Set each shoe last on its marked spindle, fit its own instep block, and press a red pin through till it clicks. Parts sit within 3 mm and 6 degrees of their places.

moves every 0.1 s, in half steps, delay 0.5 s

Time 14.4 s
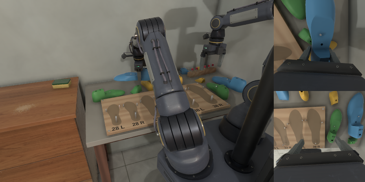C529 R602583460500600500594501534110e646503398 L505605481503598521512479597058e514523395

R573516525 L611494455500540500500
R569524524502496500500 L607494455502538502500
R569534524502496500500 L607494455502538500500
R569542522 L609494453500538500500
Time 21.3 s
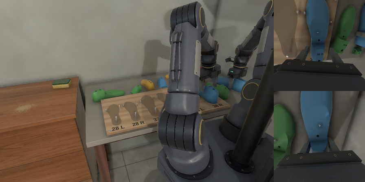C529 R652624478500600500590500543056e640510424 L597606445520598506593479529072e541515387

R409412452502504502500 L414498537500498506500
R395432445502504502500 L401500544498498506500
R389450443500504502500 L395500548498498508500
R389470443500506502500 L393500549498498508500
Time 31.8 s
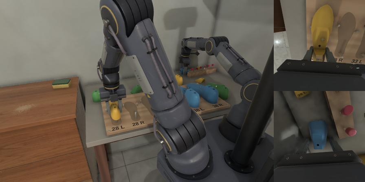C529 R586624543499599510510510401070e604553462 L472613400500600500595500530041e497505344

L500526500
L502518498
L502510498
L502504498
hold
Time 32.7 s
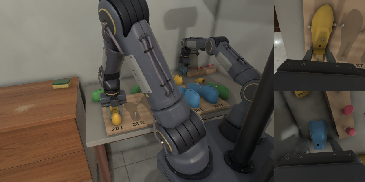C529 R586624543499599510510510401070e604553462 L472620400500600500595500530041e495507349

R500500498500500500460
hold
hold
hold
hold
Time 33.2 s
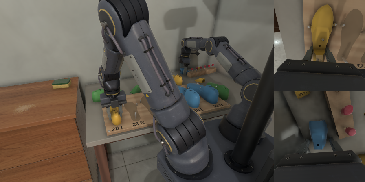C529 R586624543499599510510510401070e604553462 L472621400500600500595500530041e495507349

R502498498500500500460 L502500498
R502496498500500500490
R502496498500500500490
R500494498500500500490 L500494498
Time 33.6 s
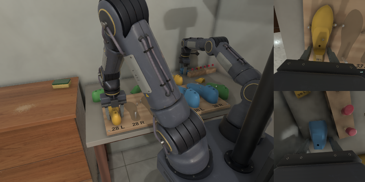C529 R586624543499599510510510401061e604554462 L472621400500600500595500530055e495507349

R500488498 L500484498
R500476496 L500468498
R500462496502500500500 L500450498
R502446492502498500500 L500440498
R503434486500494500500 L500440498
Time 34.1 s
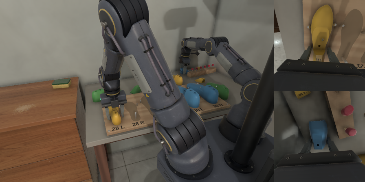C529 R586624544499599510510510401051e604554462 L472621400500600500595500530055e495507349

R504428472500486500500 L506454504500506498500
R503434452500474500500 L513472517500516500500
R506442432500462500500 L524486534502532500500
R507456412500452500500 L537496554502552500500
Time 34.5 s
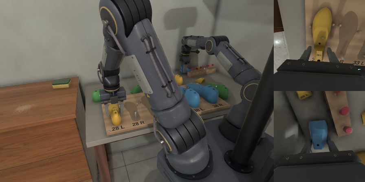C529 R586619543499599511510511401051e604552461 L472614400500600500595500530055e497505345

R508474402498448500500 L550500573502568502500
R510488398498444498500 L561500586502580502500
R511496394498442498500 L566498594504588502514
R511496392498442500500 L566498598504590502500
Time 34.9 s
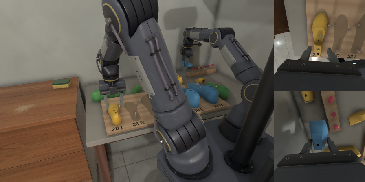C529 R587605538497599511521511403051e606539455 L473604402500600500597500525055e499504340

R510498396498444500500 L564498594504588502500
R511500394498444500500 L566498596504590502500
R511498392498442500500 L564498596504590504500
R511498394498442500500 L564500596504588506500
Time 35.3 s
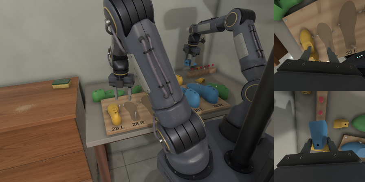C529 R589599518494599509556511418051e615519440 L483604417500600501597501477055e498506350

R511498394498444500500 L566500596504590506500
R510498396500444500500 L566498596502590504500
R508498400500446500500 L564498594502588506500
R510498404498448498500 L564500594504588506500
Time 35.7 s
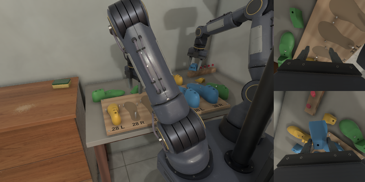C529 R591599495491599506586511450051e626509426 L497604439500600504560503420069e496511366

R509498418498456498500 L564500596504590506500
R506500438498466500500 L562498596504590506500
R503506456498476500500 L562502594503588508500
R501516476500488500500 L559506586503580508500
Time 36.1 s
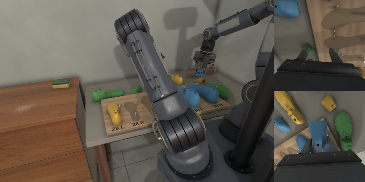C529 R593599472489599502599511491051e637504412 L512604460499600505496505400069e498520384

R501524490 L549516575504570506500
R500534496 L540532563504558506500
R500536498500500500500 L527538544502540504500
R500526498 L515532523502524502500
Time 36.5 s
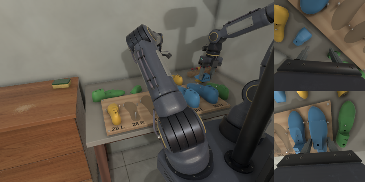C529 R595599455490599498596510524051e643503402 L526604481499600507435505424069e507534402

R500514498 L504518506
L500506500502502500500
hold
hold
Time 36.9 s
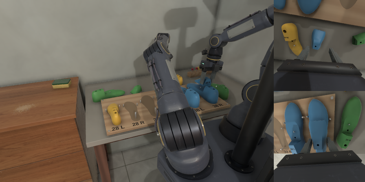C529 R595605452490599497595510529051e643503403 L537608498498600509405501468069e523552416

hold
hold
hold
L496498496
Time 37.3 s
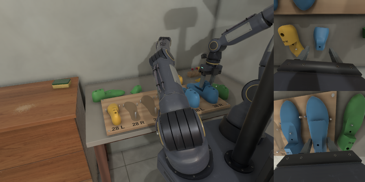C529 R595609452490599497595510530051e641503406 L539613502498599510402500479069e527558418

hold
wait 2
R500500494 L498512496
R501502490 L498526494500502500500
R501502490 L498540494
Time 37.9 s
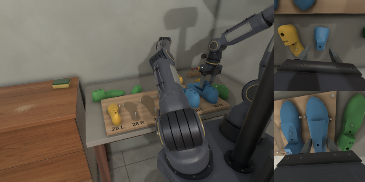C529 R595609452490599497595510530051e641503406 L539613502498599510402500479069e527558418

R500502492 L498546496
R500506496 L498538498
R500510496 L500524498
R500508496 L500512498
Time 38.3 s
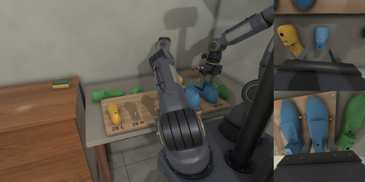C529 R596609452490599497595510530051e641503406 L539614502498599510402500479069e526558418

R500504496
R500502496
hold
hold
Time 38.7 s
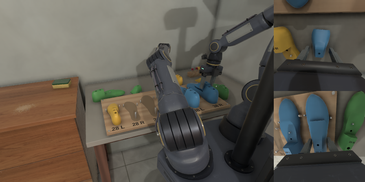C529 R596610451490599497595510530051e641503406 L539623501498599510402500480069e524560419

hold
R500500496500500500514 L498498496502500500460
L498498496502500500460
L498496498500500500460
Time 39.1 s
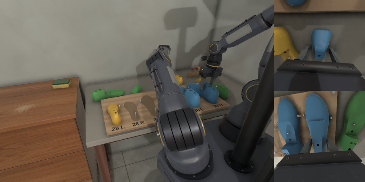C529 R596612451490599497595510530051e641503407 L539625501498599510402500480069e524560419

hold
hold
hold
hold
L500498496500500500460
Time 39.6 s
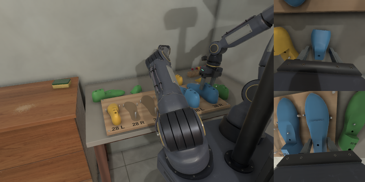C529 R596612451490599497595511530051e641503407 L539625501498599511402500480069e523559418

L500498496500500500490
L500498498500500500490
R498492498 L498492498500500500490
R498486498 L498484498
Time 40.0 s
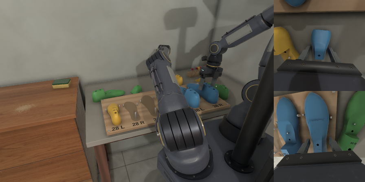C529 R596612451490599497595510530065e641503407 L539625501498599510402500480056e524560419

R500472498 L500466492502494500500
R500456498 L505446484502482500500
R500448498 L510426475500464500500
R500452500 L516418461498444500500
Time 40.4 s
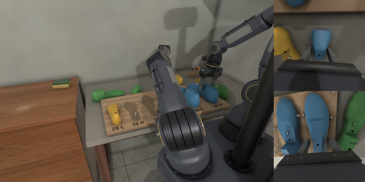C529 R596612451490599497595510530065e641503407 L539625501498599510402500480053e524560419

R505462510500504498500 L521424451500426500500
R513478523500508496500 L522440443500414500500
R523492546500514496500 L524460439498408498500
R534498568502522496500 L524480439498408498500e500458474
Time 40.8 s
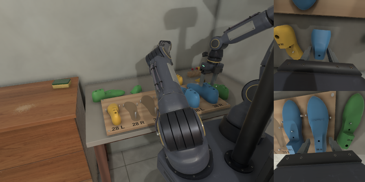C529 R596605451490599497595511530065e643503403 L540616500497599511404500470053e523555417

R545498587504528494500 L526492437500406500500e502462474
R550498593504530492500 L526496437500408500500
R552500595504530492461 L526498439500408500500
R552500599504532492500 L526498437500406498500
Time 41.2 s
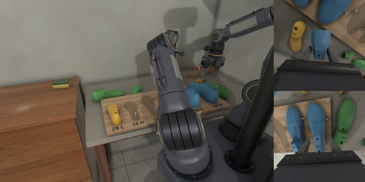C529 R598598455491600498596509526065e645503400 L544601489492599508436501423053e524541411

R550498599506532492500 L526498439500408498500
R550498599508532493500 L526498439498408500500
R552498599508532495500 L528498440498406500500
R554498602508532495500 L530498440500404500500
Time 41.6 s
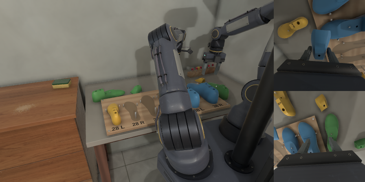C529 R608598474496600501600504505065e640504408 L550600476489599501501501400053e525532405

R552498601508532495500 L528498440500406498500
R550498599508532495500 L528498440500408498500
R550498597508532495500 L528498444500412500500
R552498599510532495500 L525498447500418500500
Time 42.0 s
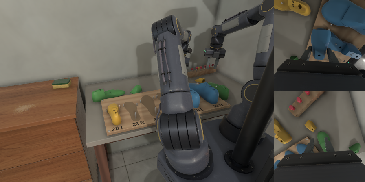C529 R619598496502600505598499481028e635508421 L556600463492599494564501424053e527524399

R548500595510530497500 L519502457500434500500
R546506593510530497500 L512506469500452500500
R541518579510524497500 L507520482500474500500
R532532560508518498500 L502538492
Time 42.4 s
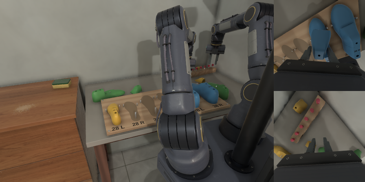C529 R631598519507599509590497458026e630516436 L562600450498600490599500484053e530517391

R520534537506512498500 L500542496500498500500
R509526517504506498500 L498532498
R502512504 L498518496
hold
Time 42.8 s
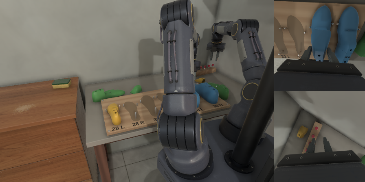C529 R641600540512598513579498438026e628533452 L566602443502600491596501527053e532512384

hold
hold
hold
hold
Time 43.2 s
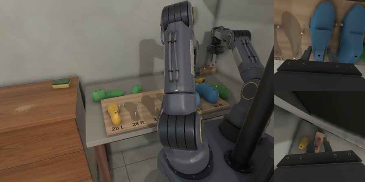C529 R645606547514598515574500432026e629546460 L566610442502600490595501530053e534513386

R498496496
hold
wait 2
R498502498 L500500496
R496510496 L500502494
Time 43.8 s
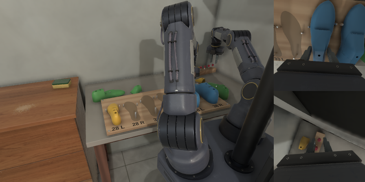C529 R645607547514598515574500432026e629546460 L566610442502600490596501530053e534514387

R496516496 L502502492
R498518496 L500504492
R500514498 L500506496
R500508498 L500508498
R498504496 L500508498
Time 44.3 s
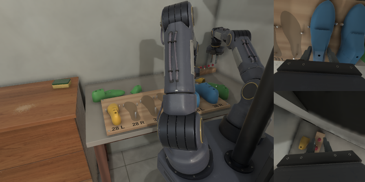C529 R645607547514598515574500432026e629546460 L567610442502600491596501530053e534514387

R498500496 L498506498
hold
hold
hold
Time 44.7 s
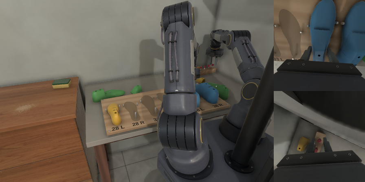C529 R645611547514598515574500432026e628546460 L567612442502600490596501530053e534514387

R500498498500500500473 L498502498500500500514
hold
hold
R498496496
hold
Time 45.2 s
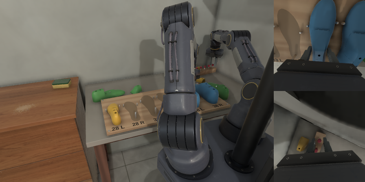C529 R645612547514598515574500432026e628546460 L567613442503600491596500529053e534514387

hold
R500492498 L500492496
R500484498 L500482496
R498470496 L500466498
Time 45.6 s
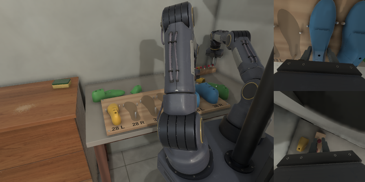C529 R645612547514598515574500432014e628547460 L567613442503600491596500529057e534514387

R498450496 L500450498
R497432492 L500444498
R491420481500496500500 L500450502
R482420465500488500500 L499466518502498500500
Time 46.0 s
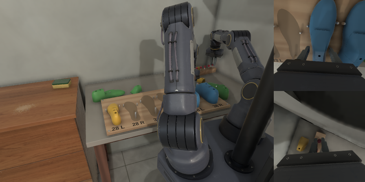C529 R645611547514598515574500432013e628546460 L567613441502600490596500529067e534514387

R470430442500482500500 L499482542506498500500
R461450421500476500500 L498494570512496501492
R452470407500472500500 L498498594516494501500
R446484396500470500500 L499500612518494501500
